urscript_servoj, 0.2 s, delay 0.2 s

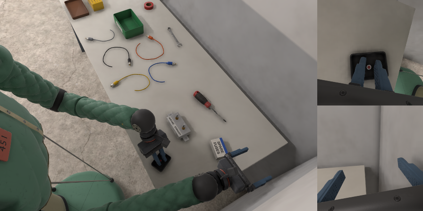R joints -1 -8 6 113 12 -27 150, 787 -241 141, 100 0 -7, 2 -98 20, 110. L joints 6 18 -41 123 -147 85 -24, 503 -68 23, 13 -51 -85, -97 -24 0, 18. Torso joints 797. Camera 385 -319 908, 20 48 -85, 92 -39 0
servoj([-0.0096, -0.1353, 0.0999, 1.9742, 0.2076, -0.4689, 2.6166]) # right
rq_move(0) # right
servoj([0.1099, 0.3169, -0.7165, 2.1396, -2.5654, 1.4796, -0.4227]) # left
rq_move(213) # left
set_torso([0.797])

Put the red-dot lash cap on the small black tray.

servoj([0.1383, 0.3233, -0.6844, 2.2275, -2.5241, 1.5775, -0.3810]) # left
rq_move(148) # left
